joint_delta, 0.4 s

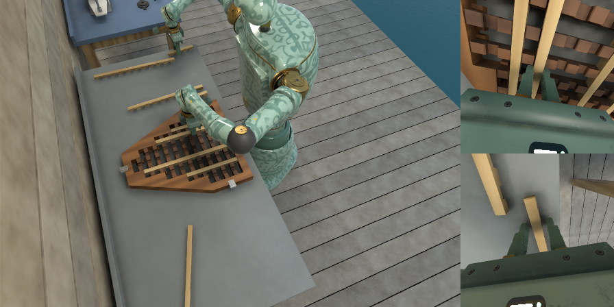R joints 49 88 -42 125 120 -105 -115, 373 -408 20, 0 0 -100, 8 -100 0, 32. L joints 111 35 -102 112 124 -96 105, 458 125 42, 0 -1 -100, 0 100 -1, 15. Torso joints 258. Base. Camera 593 867 1080, -20 -48 -86, -93 37 1

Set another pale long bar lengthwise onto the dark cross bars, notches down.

R501499500499501498501500 L485498496496481509496485 B500500500
